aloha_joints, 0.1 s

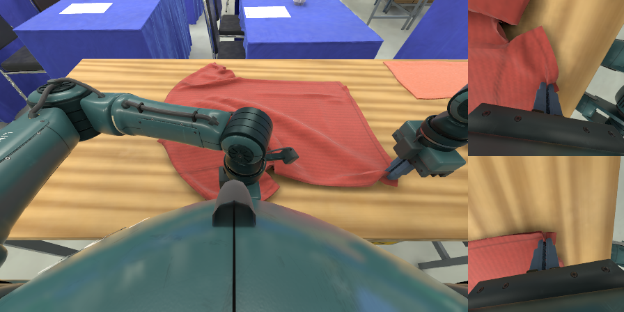R joints 60 87 -67 123 85 -86 125, 335 -382 828, -2 -1 -100, -100 -1 2, 3. L joints 77 12 -89 120 78 -95 21, 275 -17 816, -1 1 -100, -100 -6 0, 3. Torso joints 299. Base. Head 0 54. Camera 102 0 1217, 59 0 -81, 0 -100 0
[1.340, 0.206, -1.561, 2.097, 1.363, -1.657, 0.367, 0.02, 1.052, 1.514, -1.174, 2.139, 1.483, -1.508, 2.186, 0.03, 0.299, 0.000, 0.000, 0.000, 0.000, 0.943]

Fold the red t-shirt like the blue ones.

[1.338, 0.208, -1.566, 2.096, 1.357, -1.655, 0.367, 0.01, 1.053, 1.514, -1.173, 2.138, 1.484, -1.509, 2.188, 0.01, 0.299, 0.000, 0.000, 0.000, 0.002, 0.942]
